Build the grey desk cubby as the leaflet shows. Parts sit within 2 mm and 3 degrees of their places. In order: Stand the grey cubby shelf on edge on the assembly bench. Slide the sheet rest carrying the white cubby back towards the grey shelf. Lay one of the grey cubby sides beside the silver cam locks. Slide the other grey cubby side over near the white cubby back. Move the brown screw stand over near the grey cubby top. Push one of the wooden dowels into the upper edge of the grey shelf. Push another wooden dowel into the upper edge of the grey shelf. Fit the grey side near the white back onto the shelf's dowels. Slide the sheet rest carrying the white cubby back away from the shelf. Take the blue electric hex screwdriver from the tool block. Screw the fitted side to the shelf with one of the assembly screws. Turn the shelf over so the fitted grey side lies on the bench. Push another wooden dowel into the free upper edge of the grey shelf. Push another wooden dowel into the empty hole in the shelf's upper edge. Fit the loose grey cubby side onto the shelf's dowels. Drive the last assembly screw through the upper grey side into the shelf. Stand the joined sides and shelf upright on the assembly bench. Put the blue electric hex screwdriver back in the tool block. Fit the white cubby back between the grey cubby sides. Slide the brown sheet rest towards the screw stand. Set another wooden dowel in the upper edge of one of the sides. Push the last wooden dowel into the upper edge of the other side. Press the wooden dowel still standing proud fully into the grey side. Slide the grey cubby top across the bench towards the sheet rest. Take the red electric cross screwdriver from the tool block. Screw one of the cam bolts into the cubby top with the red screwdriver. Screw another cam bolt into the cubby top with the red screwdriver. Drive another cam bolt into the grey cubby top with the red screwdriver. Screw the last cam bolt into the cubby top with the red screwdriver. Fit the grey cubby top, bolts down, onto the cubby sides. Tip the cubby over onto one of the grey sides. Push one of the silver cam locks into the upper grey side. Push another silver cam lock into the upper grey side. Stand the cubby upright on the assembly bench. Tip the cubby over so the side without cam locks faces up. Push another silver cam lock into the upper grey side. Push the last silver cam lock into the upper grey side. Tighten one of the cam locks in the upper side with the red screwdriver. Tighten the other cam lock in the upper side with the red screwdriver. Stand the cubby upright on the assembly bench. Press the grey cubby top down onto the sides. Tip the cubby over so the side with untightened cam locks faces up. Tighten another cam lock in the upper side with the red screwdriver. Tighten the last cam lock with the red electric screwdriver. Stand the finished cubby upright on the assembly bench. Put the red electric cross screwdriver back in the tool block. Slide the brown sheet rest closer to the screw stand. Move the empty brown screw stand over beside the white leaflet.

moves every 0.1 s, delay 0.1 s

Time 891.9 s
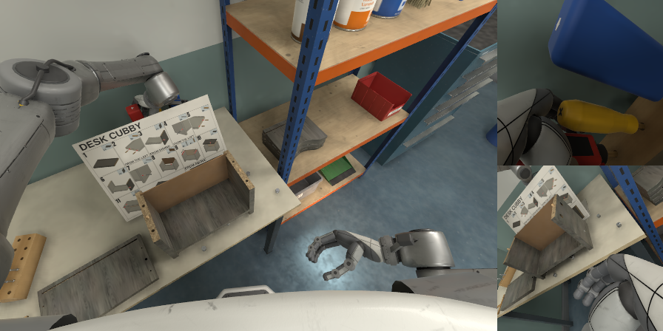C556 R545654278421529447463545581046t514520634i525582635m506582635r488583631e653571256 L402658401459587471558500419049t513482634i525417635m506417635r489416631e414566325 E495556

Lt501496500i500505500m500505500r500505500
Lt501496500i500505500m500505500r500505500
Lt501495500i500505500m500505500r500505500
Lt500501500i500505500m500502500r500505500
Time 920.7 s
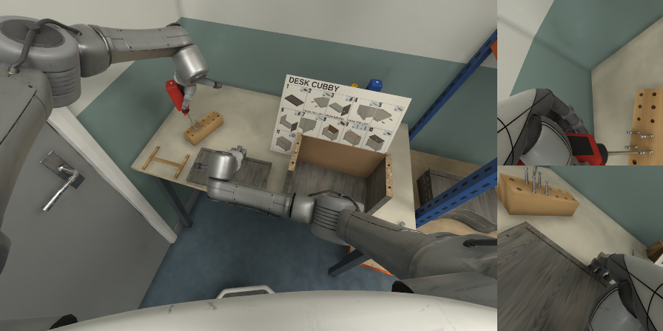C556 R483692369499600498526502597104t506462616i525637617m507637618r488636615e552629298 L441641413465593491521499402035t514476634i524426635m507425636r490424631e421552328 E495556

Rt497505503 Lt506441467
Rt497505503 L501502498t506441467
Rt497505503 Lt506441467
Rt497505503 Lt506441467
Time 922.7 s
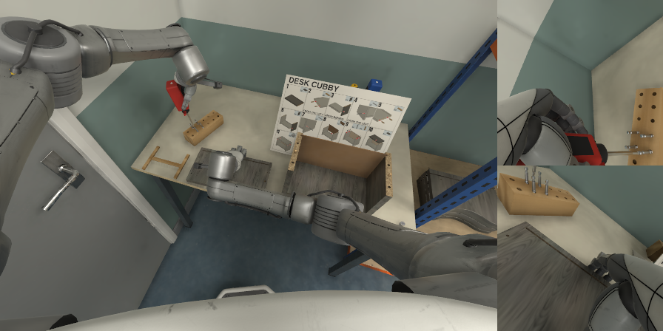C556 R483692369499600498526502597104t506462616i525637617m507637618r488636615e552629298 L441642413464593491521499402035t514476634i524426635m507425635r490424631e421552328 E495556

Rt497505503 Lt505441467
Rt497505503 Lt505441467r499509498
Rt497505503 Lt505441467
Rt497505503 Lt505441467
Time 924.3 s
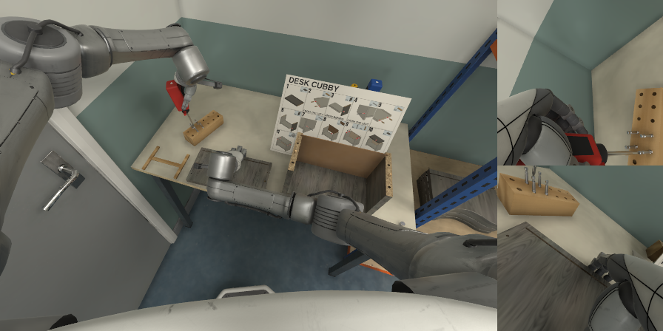C556 R483692369499600498526502597104t506462616i525637617m507636618r488636615e552629298 L441642413464593491521499402035t514476634i524426635m507425635r488424631e421552328 E495556

Rt497505503 Lt505441467
Rt497505503 Lt504441467
Rt497505503 Lt504441467r501510497
Rt497505503 L502503498t504441467
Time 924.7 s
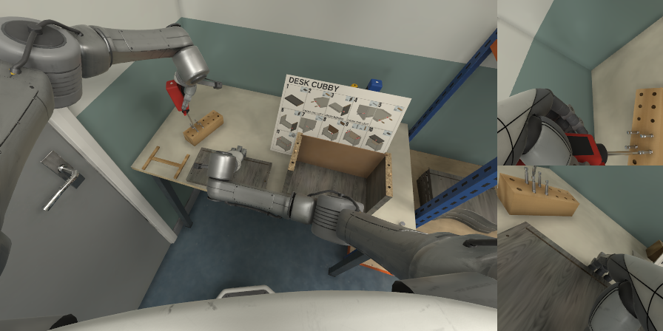C556 R483692369499600498526502597104t506462616i525637617m507636618r488636615e552629298 L441642413464593491521499402035t514477634i524426635m507425635r488424631e421552328 E495556

Rt497505503 Lt504441467
Rt496505503 Lt504441467r500509498
Rt496505503 Lt504441467
Rt496505503 Lt504441467
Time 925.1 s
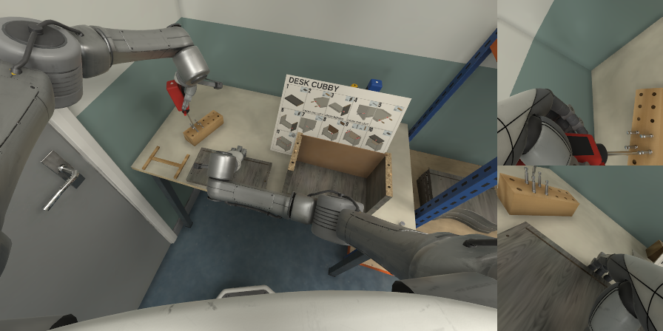C556 R483692369499600498526502597104t506462616i525637617m507636618r488636615e552629298 L441642413464593491521499402035t514477634i524426635m507425635r489424631e421552329 E495556

Rt496505503 Lt504441467
Rt496505503 Lt504441467
Rt496505503 Lt504441467
Rt496505503m500499500 Lt504441467
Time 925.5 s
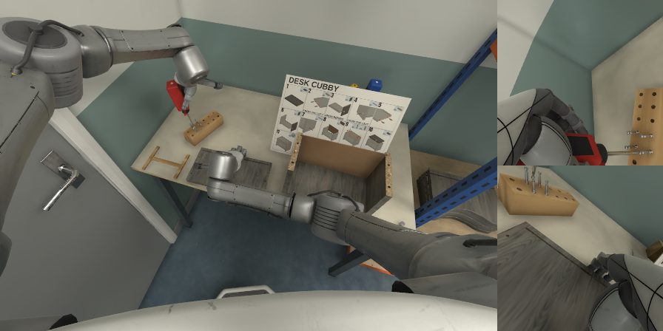C556 R483692369499600498526502597104t506462616i525637617m507636618r488636615e552629298 L441642413464593491521499402035t514477634i524426635m506425635r489424631e421552329 E495556

Rt496505503 Lt504441467
Rt496505503 Lt504441467
Rt496505503 Lt504441467
Rt496505503 Lt504441467
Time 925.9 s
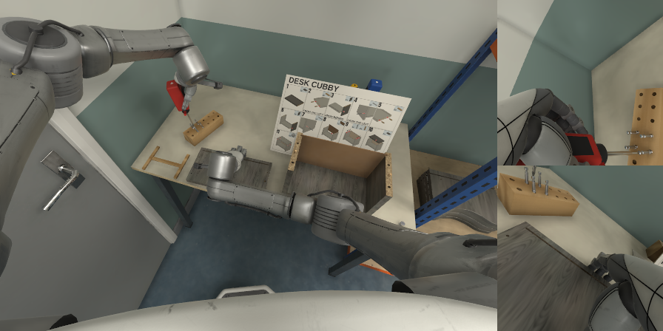C556 R483692369499600498526502597104t506462616i525637617m507636618r488636615e552629298 L441642413464593491521499402035t514477634i524426635m506425635r489424631e421552329 E495556

Rt496505503 Lt504441467
Rt496505503 Lt504441467
Rt496505503 Lt504441467
Rt496505503 Lt504441467
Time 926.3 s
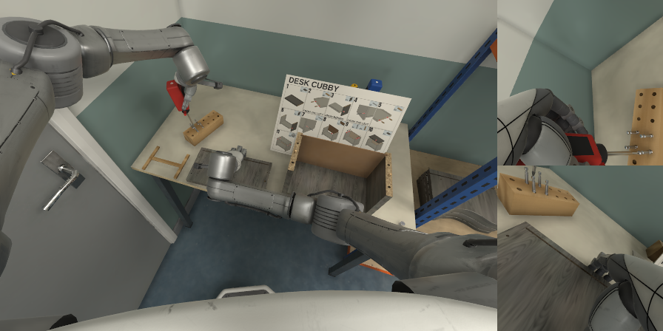C556 R483692369499600498526502597104t506462616i525637617m507636618r488636615e552629298 L441642413464593491521499402035t514477634i524426635m506425635r489424631e421552329 E495556

Rt496505503 Lt504441467
Rt496506503 Lt504441467
Rt496506503 L501502498t504441467
Rt496505503 L501501498t504441467
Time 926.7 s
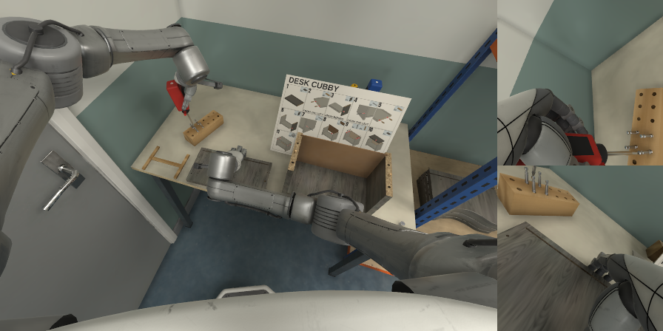C556 R483692369499600498526502597104t506462616i525637617m507636618r488636615e552629298 L441642413464593491521499402035t514477634i524426635m506425635r489424631e421552329 E495556

Rt496505503 L500500498t504441467
Rt496505503 L500499499t504441467
Rt496505503 L500497499t503441467
Rt496505503 L501495498t503441467
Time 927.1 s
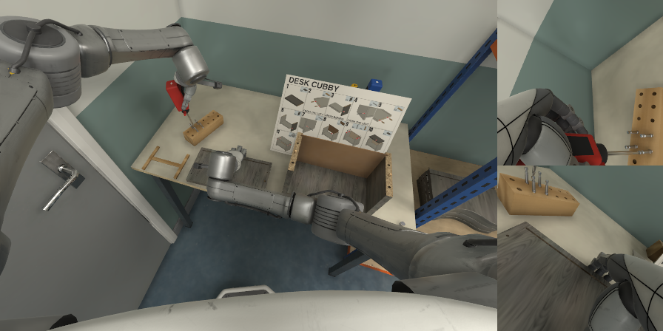C556 R483692369499600498526502597104t506462616i525637617m507636618r488636615e552629298 L441642413464593491521499402035t514477634i524426635m507425635r489424631e421552328 E495556

Rt496505503 L500494498t503441467
Rt496506503 L500493498t503441467
Rt496506503 L500492499t503441468i497533486
Rt496505503 L501490499499500501500t503441468
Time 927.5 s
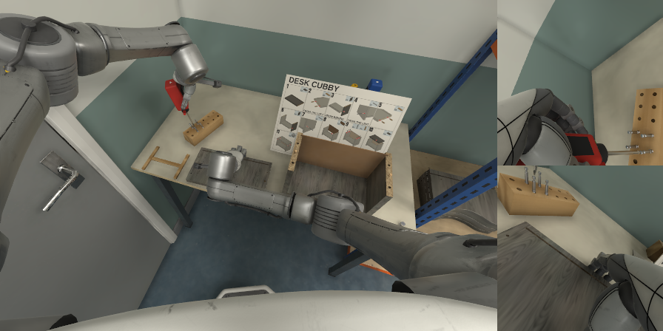C556 R483692369499600498526502597104t506462616i525637617m507636618r488636615e552629297 L441640412465593491521498402035t514477634i524426635m507425635r489424631e420551328 E495556

Rt496505503 L503487499499500502500t503441467m499520492
Rt496505503 L509485500498500506500t503441467i493530487m498520492
Rt496505503 L515484501498500509500t504440467i493529488
Rt496505503 L517484502497500510500t504441467i494531487
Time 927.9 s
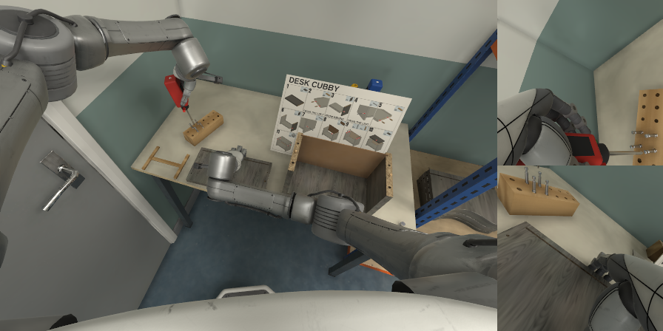C556 R484692369499600498526502597104t506462616i525637617m506636618r488636615e553629298 L442636413462592489521498402035t514477634i527426635m507425635r490423632e422549328 E495556

Rt496505503 L514486502498500508500t503441468i497534486r500510497
Rt496505503 L508492500t503441467i497534485
Rt496505503 Lt503442468i501538483m501519493
Rt496505503 L499497498t503442468i499536484
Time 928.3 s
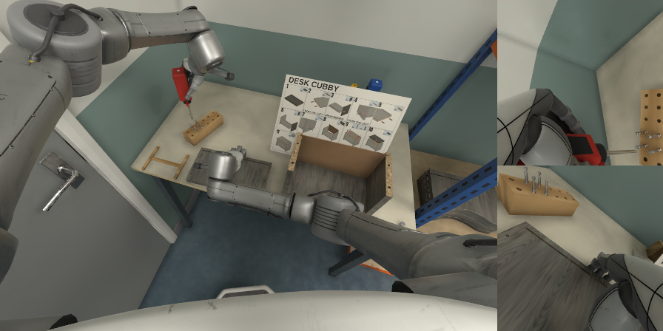C556 R483692369499600498526502597104t506462616i525637617m507636618r488636615e552629297 L447632414452587487522497402035t514476634i522425635m505425635r489425631e431548330 E495556

Rt496505503 Lt503441468i496534486r500509498
Rt496506503 Lt503441468i494532487m499520492
Rt496506503r501499501 L498501498500500499500t503441468i494531487
Rt496505503 L493506497501500496500t503441468i493530488
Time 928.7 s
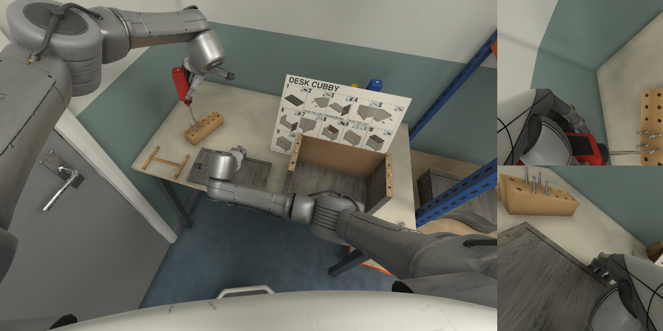C556 R484692369499600498526502597104t506462616i525637617m507636618r488636615e552629297 L447631414452587487522497402035t514477634i529427635m507424636r490423632e431548330 E495556

Rt496505503 L487511496503500492500t504440468i491528489r499511497
Rt496505503r500498502 L485513495504500491500t503441468i495532486
Rt496505503 L485512495503500491500t504441468i493531487
Rt496505503r500497502 L490508496502500493500t504441468
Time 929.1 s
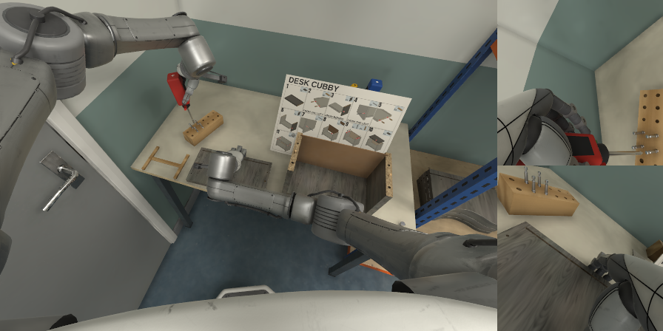C556 R483692369499600498526502597104t506462616i525637617m507636618r489636615e552629297 L443636413460591490521498402035t514477634i527426635m505425636r489424632e423549329 E495556

Rt496505503 L493506497502500495500t504441468
Rt496505503 L498503498t504440467i490528488
Rt496506503 L500501499t504440467i489527489r499510497
Rt496506503 Lt504440467i491529488
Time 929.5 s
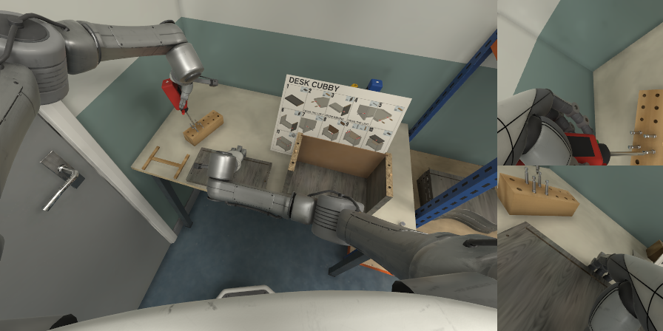C556 R484692369499600498526502597104t506462616i525637617m507636618r489636616e553629297 L440640412467594492521499402035t514477634i531428635m506425636r490423632e417550327 E495556

Rt496506503 Lt504441468i494533486
Rt496505503 Lt504441468
Rt496505503r499498502 Lt504440468i490529488
Rt496505503 Lt504442471i489526489m499518493r499509498
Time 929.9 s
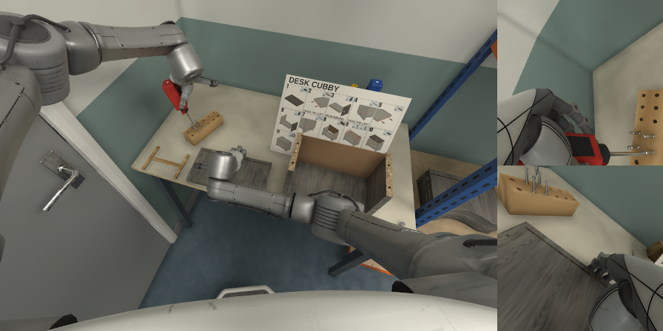C556 R483692369499600498526503597104t506463616i525637617m507636618r489636616e552629297 L440640412467594492521499402035t514478634i533428635m506425636r490423631e417550327 E495556

Rt496506503 Lt503444473i490526490
Rt496506503r500496502 Lt503446475i493528489m500517494r500508498
Rt496506503 Lt502448476
Rt496506503 Lt502448476i495528489m501516494
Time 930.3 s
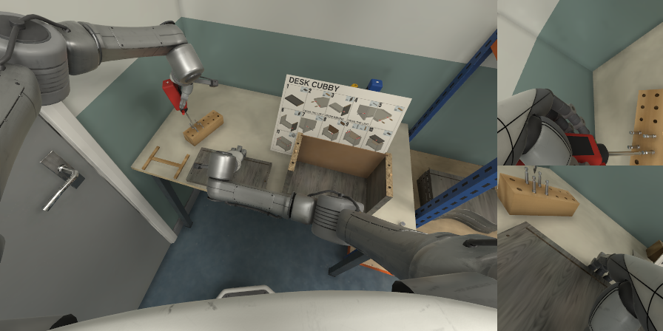C556 R483692369499600498526502597104t506463616i525637617m506636618r488636616e552629297 L440640412467594492521499402035t514477634i528426635m505425636r489424631e417550327 E495556

Rt496506503r500497501 Lt502449477
Rt496506503m500498501 Lt502449477i493527489
Rt496506503r500498501 Lt502449478i493527490
Rt496506503 Lt502450478
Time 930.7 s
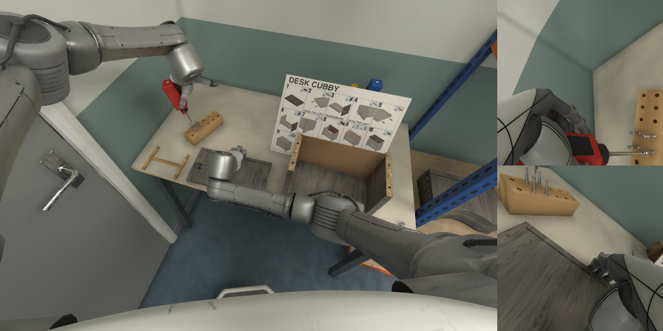C556 R483692369499600498526503597104t506463616i525637617m506636618r488635616e552629297 L440640412467594492521499402035t514477634i528426635m507425636r490423631e418550327 E495556

Rt496506503i501499501 Lt502450478i496528489
Rt496506503 Lt502450478
Rt496506503 Lt502451478
Rt496506503i500499501 Lt502451478
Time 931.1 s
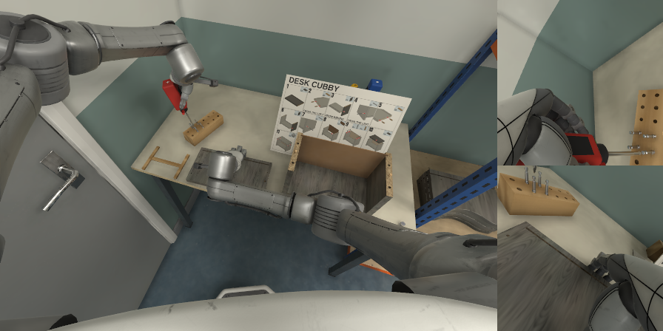C556 R483692369499600498526503597104t506463616i525637617m506636618r488636616e552629297 L440640412467594492521499402035t514477634i525426635m506425636r490424631e417550327 E495556

Rt496506503 L500499499t502451478
Rt496506503 L500500499t502451479
Rt496506503 L501500498t501451479
Rt496506503 L501500498t501451479
Rt496506503 L501500499t501451478
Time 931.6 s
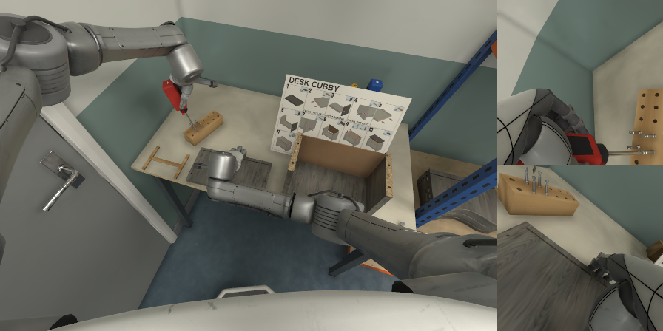C556 R483692369499600497526503597104t506463616i525637617m506636618r488636616e552629297 L440641412467594492521499402035t514477634i525426635m506425636r490424631e418551327 E495556

Rt496506503 L501500499t501451478
Rt496506503r501498501 Lt501451479
Rt496506503 L501499498t501451479
Rt496506503 L501499498t501451479
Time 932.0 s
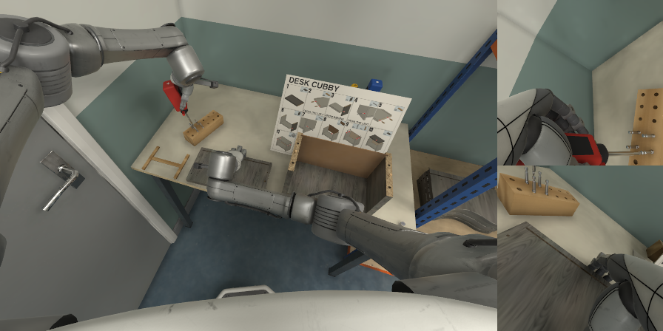C556 R483692369499600497526503597104t506463616i525637617m506636618r488636616e552629297 L440641412467594492521499402035t514477634i525426635m506425636r490424631e418551327 E495556

Rt496506503r500498501 Lt501451479
Rt496506503 L502499499t501451479
Rt496506503 L504499499500500501500t501451479
Rt496506503 L507499500499500503500t501451479
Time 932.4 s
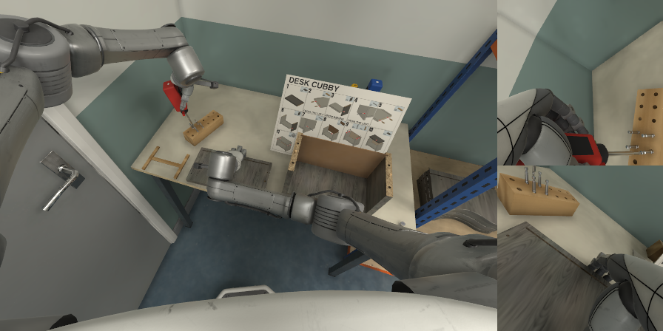C556 R483692369499600497526503597104t506463616i525637617m506636618r489636616e552629298 L440642412467594492521499402035t514477634i525426635m506425636r490424631e418551327 E495556

Rt496506503 L510498500499500505500t501451479
Rt496506503 L512497500499500506500t501451479
Rt496506503 L513497501499500507500t501451479r500507499
Rt496506503 L513498501499500507500t501451479
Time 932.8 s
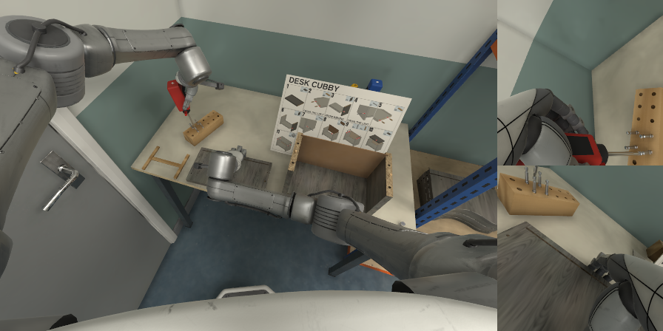C556 R483692369499600497526503597104t506463616i525637617m506636618r489636616e552629298 L443642413462592491521499402035t514477634i525426635m506425636r490424631e424552329 E495556

Rt496506503 L513498501499500507500t501451479
Rt496506503 L512498500499500507500t501451479
Rt496506503 L510498500499500506500t501451479r500508498
Rt496506504i499499501 L507498499499500504500t501451479
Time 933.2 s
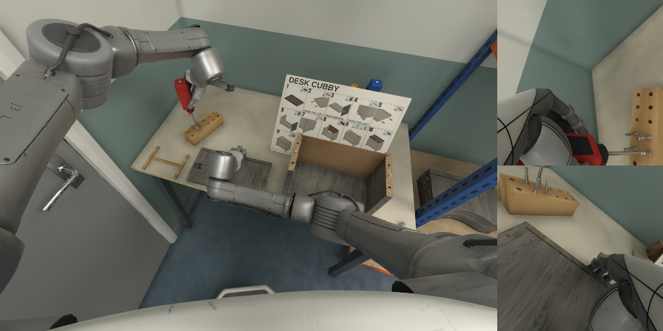C556 R483692369499600497526503597104t506463616i525637617m506636618r488636616e552629298 L447642414453588489522499402035t514477634i525426635m506425636r489424632e433554330 E495556

Rt496506504 L504498499500500502500t501451479
Rt496506504 Lt501451479
Rt496507504r500499501 Lt501451479
Rt496507504 Lt501451479
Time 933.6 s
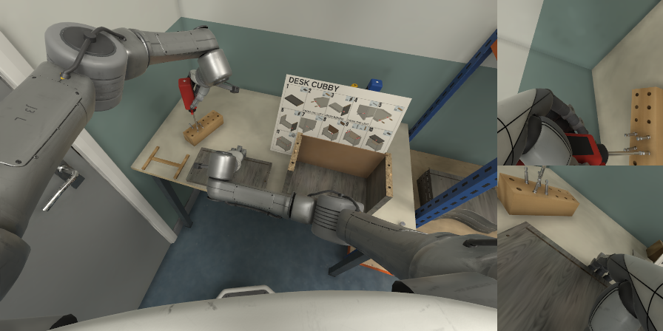C556 R483692369499600498526503597104t506462616i525637618m506636618r488636616e552629297 L449641414450586488522500402035t514477634i525426635m506425636r489424631e437555330 E495556

Rt496507504i500499500 L500498498t501451479
Rt496507504r500498501 Lt501451479
Rt496507504 Lt501451479
Rt496507504 L500499498t501451479
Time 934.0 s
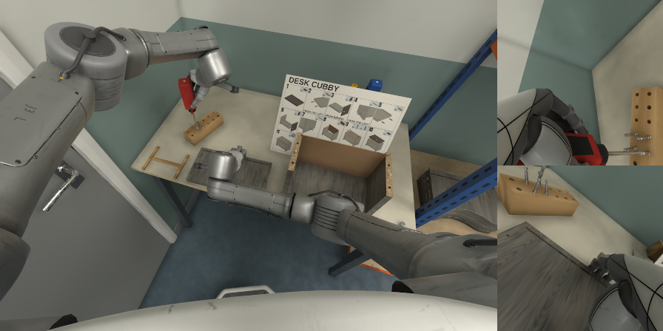C556 R483692369499600498526503597104t506463616i525637617m506636618r488636616e552629297 L449641414450586489521500402035t514477634i525426635m506425636r489424631e437555330 E495556

Rt496507504 L500500498t501451479
Rt496507504 Lt501451479
Rt496507504 L501500499t501451479
Rt496507504 Lt501451479
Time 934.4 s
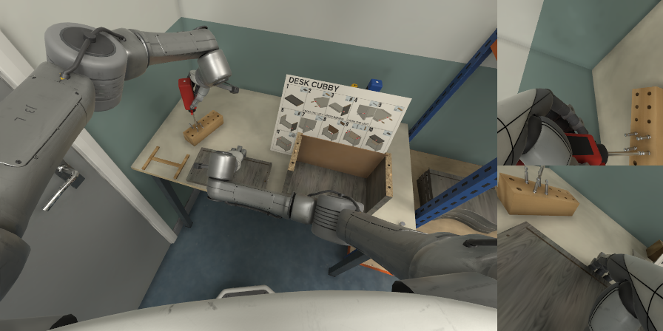C556 R483692369499600497526503597104t506463616i525637617m506636618r488636616e552629298 L449642414450586489521500402035t514477634i525426635m506425636r489424631e437555330 E495556

Rt496507504 Lt501451479
Rt496507504 Lt500451479
Rt496507504 Lt500451479
Rt496507504 L500499498t500451479
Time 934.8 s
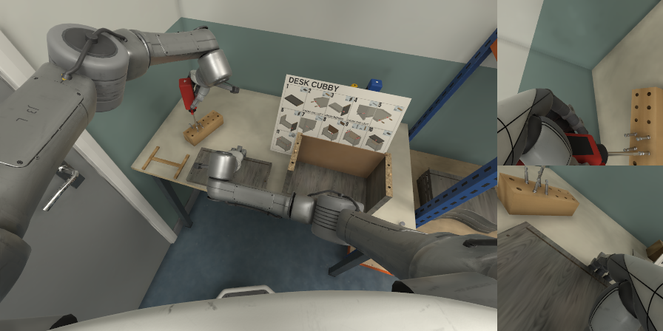C556 R483692369499600497526503597104t506463616i525637617m506636618r488636616e552629298 L449642414450586489522500402035t514477634i524426635m506425636r489424631e437556330 E495556

Rt496507504 L500498498t500451479
Rt496507504 L499497499t500451479
Rt496507504 L499496499t500451479
Rt496507504 L500495498t500451479
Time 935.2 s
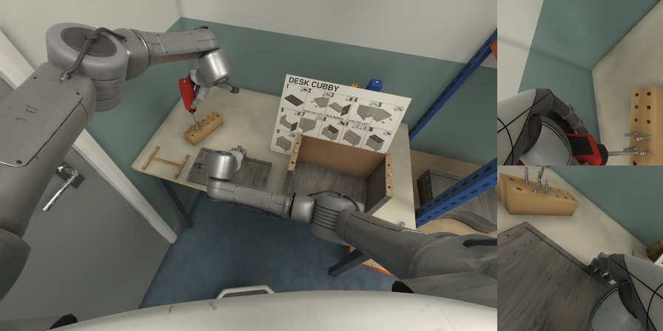C556 R483692369499600497526503597104t506463616i525637617m506636618r488636616e552629298 L449642414450586489522500402035t514477634i524426635m506425636r489424631e437555330 E495556

Rt496507504i501499501 L501494498t500451479
Rt496507504 L501493498t500451479
Rt496507504 L501492499t500451479
Rt496507504 L500492499t500451479
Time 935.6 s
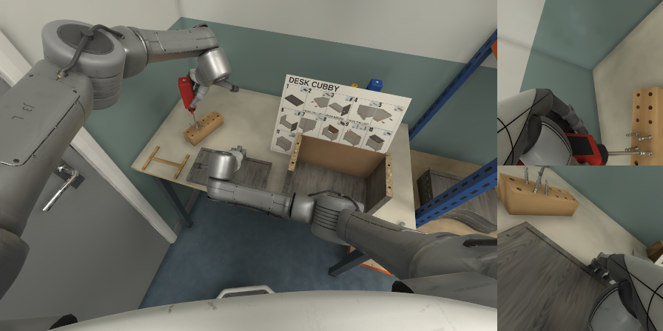C556 R483692369499600497526503597104t506463616i525637617m506636618r488636616e552629297 L449640414450586489521500402035t514477634i524426635m506425636r489424631e436554330 E495556

Rt496507504r500499500 L500490498t500451479
Rt496507504 L500488498t500451479
Rt496507504 L500486499t500451479
Rt496507504 L501486499t500451479
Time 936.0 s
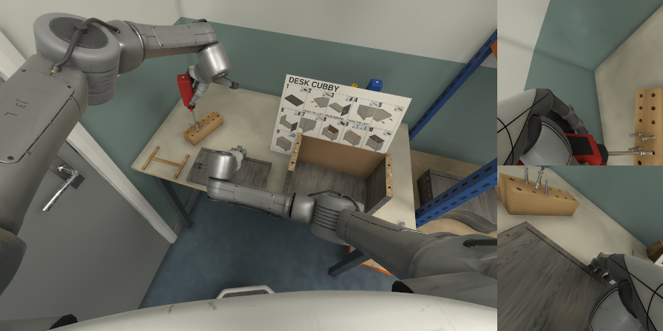C556 R483692369499600497526503597104t506463616i525637617m506636618r488636616e552629297 L449637414450586489521500402035t514477634i524426635m506425636r489424631e435552330 E495556

Rt496507504i500499500r500499500 L501486498t500451479
Rt496507504 L501488498t500451479
Rt496507504 L500491498t500451479
Rt496507504r501500500 Lt500451479
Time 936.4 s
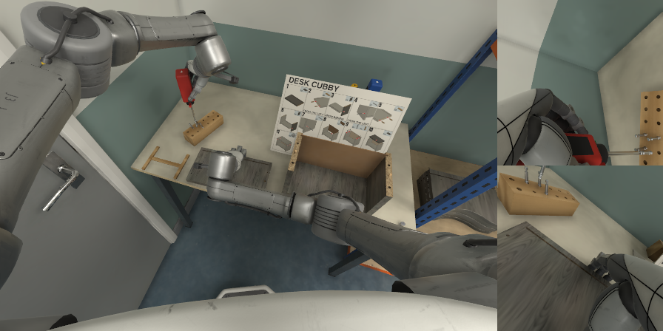C556 R483692369499600497526503597104t506463616i525637617m506636618r488636615e552629297 L449632414450586489521500402035t514477634i524426635m506425636r489424631e434549330 E495556

Rt496507504 L500497499t500451479
Rt496507504m501498501 Lt499451479
Rt496507504r500499500 Lt499451479
Rt496507504 L504494496501501500500t499451479
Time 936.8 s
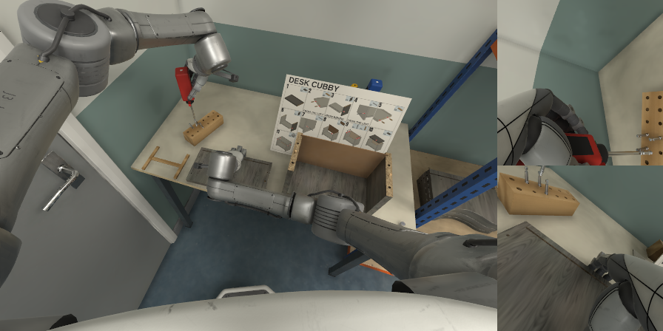C556 R483692369499600497526503597104t506463616i525637617m507636618r489637615e552629297 L449632414450586489522500402035t514477634i524426635m506425636r489424631e434548330 E495556

Rt496507504 L511484491503502499500t499451479
Rt496507504r499500500 L521475485507504498500t499451479
Rt497507504m500498501 L534474477510506497500t499451479
Rt497506504 L543478471512507496500t499451479
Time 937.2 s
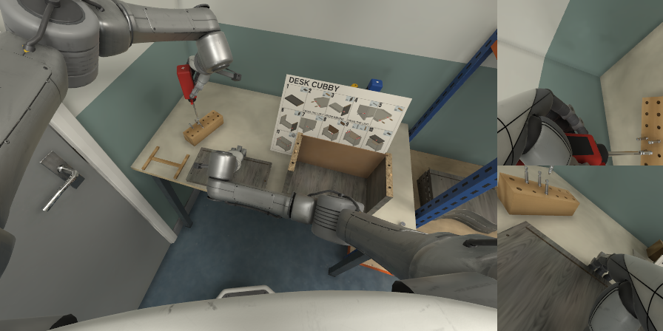C556 R483692368499600497526503597104t506463616i525637617m507637618r489637615e552629297 L453627411451587494518504402035t514477634i524426635m506425636r489424631e432542330 E495556

Rt497506504 L547484468511505496500t499451479
Rt497506503r500499501 L547491467508503497500t499451479e516493501
Rt497506503 L546499465504501498500t499451479
Rt497506503 L544506464502499498500t499451479
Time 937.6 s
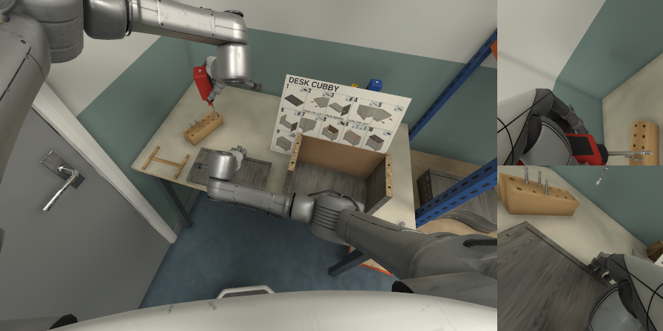C556 R483692369499600497526503597104t506463616i525637617m507637618r488637614e552629298 L471620401456589512511519402035t514477634i524426635m506425636r489424631e434533330 E495556

Rt497506503r500498501 L543510464501497499500t499451479
Rt497506503m499497501 L543511464500497499500t499451479
Rt497505503 L543512463499497499500t499451479
Rt497505503i499498501 L541513462498497500500t499451479
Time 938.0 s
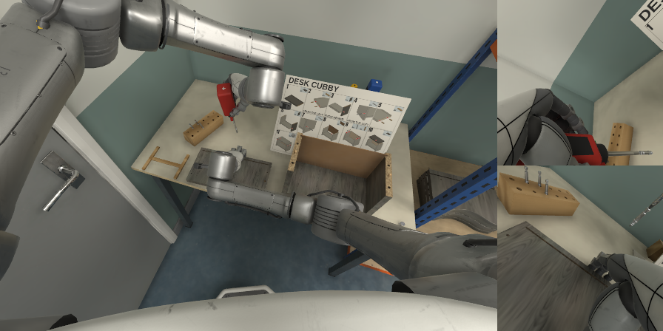C556 R483692369499600497526503597104t506463616i525637617m507637618r488637615e552629298 L489625386458590513514521403035t514477634i524426635m506425636r489424631e446536330 E495556

Rt497505503 L538515460496497501500t499451479
Rt497506503m500498501 L533517459493497502500t499451479
Rt497506503i500499501r501499501 L529519457491497503500t499451479
Rt497506503 L524519458489498504500t499451479
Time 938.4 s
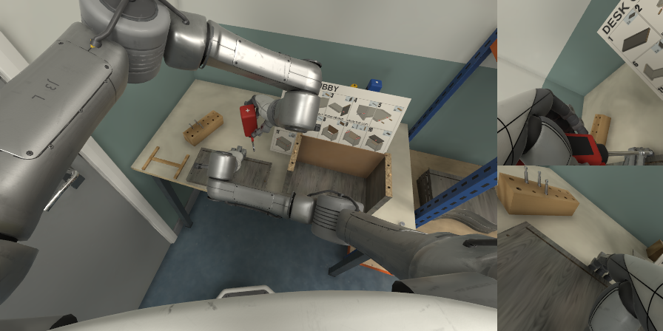C556 R483692369499600497525503597104t506463616i525637617m507636618r488636615e552629298 L505631370456590507518516403035t514477634i524426635m506425636r489424631e460542329 E495556

Rt496506503 L520518462489499505500t499451479e521523494
Rt496505503r500498501 L515515469490499505500t498451479e518520494
Rt496505503 L511512476492499503500t498451479e514517495
Rt496505503 L507507483495499502500t498451479e505515497
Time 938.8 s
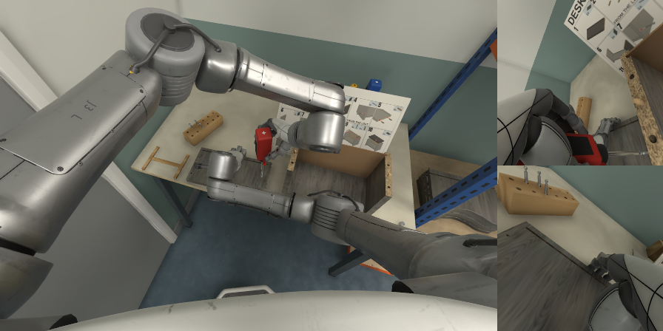C556 R483692369499600497526503597104t506463616i525637617m507637618r489637615e552629298 L514639355451587493520503402035t514477634i524426635m506425636r489424631e470550327 E495556

Rt497506503 Lt498451479
Rt497506504 Lt498451479
Rt497506504 L499498499t498451479
Rt497506503 Lt498451479
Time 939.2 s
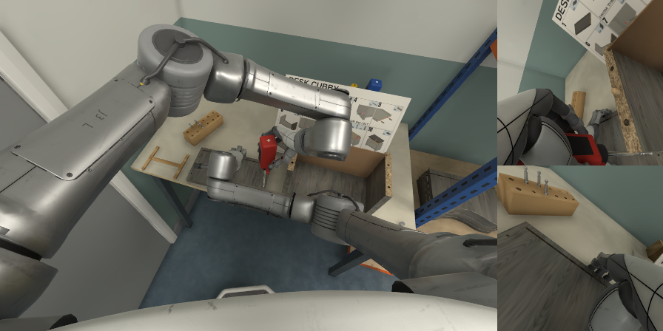C556 R483692369499600497526503597104t506463616i525637617m507636618r488636615e552629298 L516641350449585488521499402035t514477634i524426635m506425636r489424631e471554326 E495556

Rt497506503 Lt498451479
Rt497506503 Lt498451479
Rt497505503 L498498499t498451479
Rt497505503 L498499500t498451479
Rt497505503 Lt498451479
